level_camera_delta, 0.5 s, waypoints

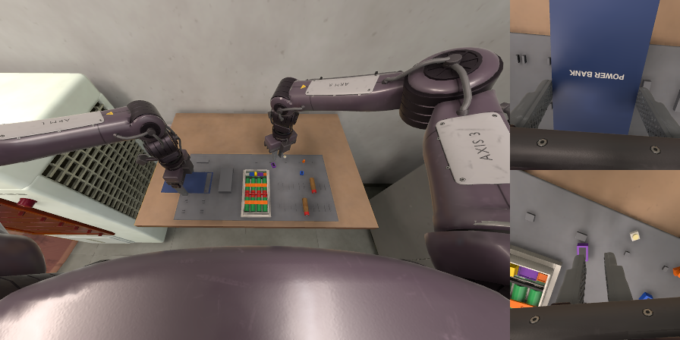R 93 563 416, 0 100 -1, 89 0 45, 19. L -250 557 297, 0 100 -1, 2 1 100, 87. Base. Head 0 58. Camera 625, 0 85 53, 100 0 0

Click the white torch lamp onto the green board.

R543513530501473500500 L499500500500500500496 B500500500
